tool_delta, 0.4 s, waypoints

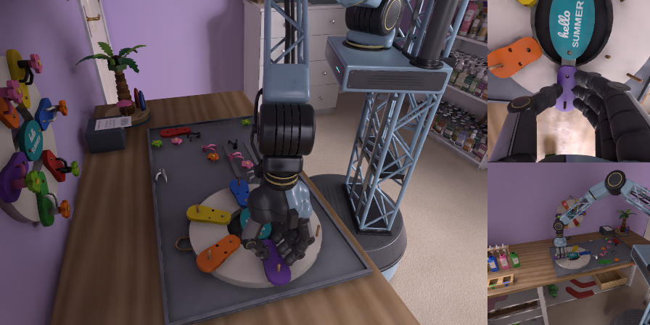R 66 518 436, 0 100 -1, 95 0 32, 17, tips 0 -23 176, 30 18 178, 0 18 178, -30 20 179. Camera 579, 0 57 82, 100 -1 0

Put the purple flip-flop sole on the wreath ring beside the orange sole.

R500500504500500500485t500518492i500491497m500490497r500489497
